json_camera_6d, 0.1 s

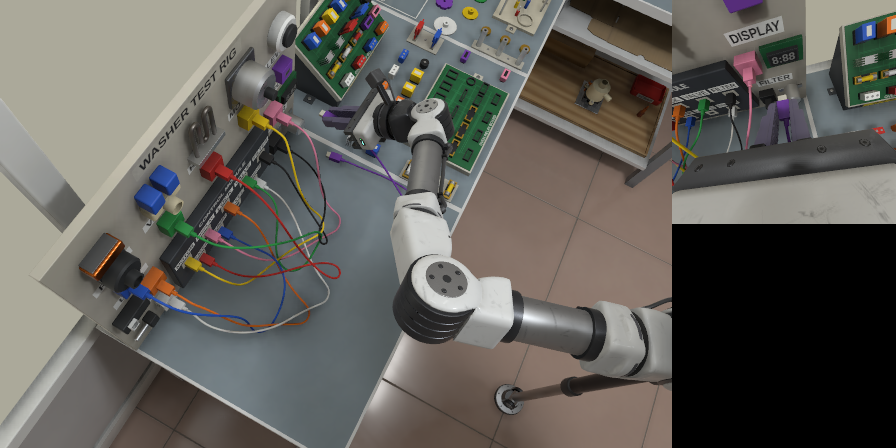R -7 -209 1075, -76 -16 63, 48 -79 38, 16. Camera 1095, 9 -39 -92
{"arm": {"position": [-0.007, -0.209, 1.075], "rotation": [-0.432, -0.591, -0.681, 0.482, -0.790, 0.379], "gripper": 0.016}}

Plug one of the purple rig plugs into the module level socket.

{"arm": {"position": [-0.032, -0.199, 1.041], "rotation": [-0.433, -0.591, -0.681, 0.481, -0.790, 0.380], "gripper": 0.000}}
